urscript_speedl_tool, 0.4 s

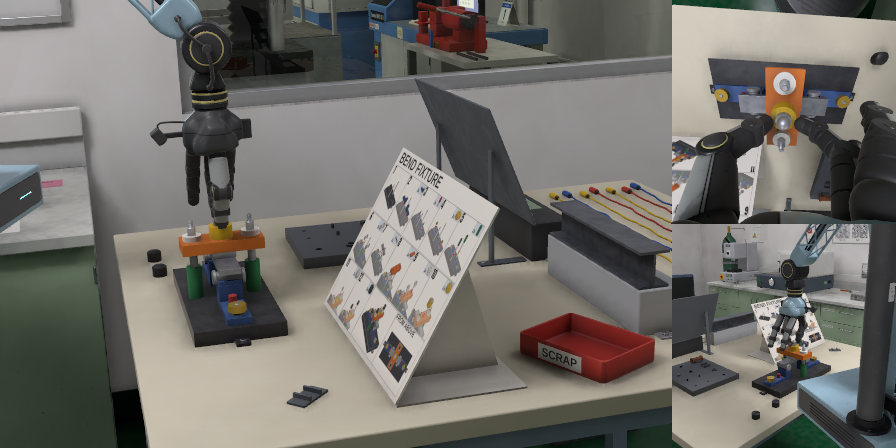R -219 469 1758, 0 100 0, -25 0 97, 28, tips 0 -27 176, 30 105 171, 0 24 178, -30 105 172. Base. Camera 642, -1 27 96, 100 4 0

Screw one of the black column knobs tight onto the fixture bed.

speedl(in_tool([0.000, 0.000, -0.029, 0.00, 0.00, 0.00]), a=5)
rq_move(200)
set_thumb([0.000, 0.004, 0.000])
set_index([0.000, 0.026, -0.020])
set_middle([0.000, 0.000, 0.000])
set_ring([0.000, 0.025, -0.021])
set_base([0.000, 0.000, 0.000])
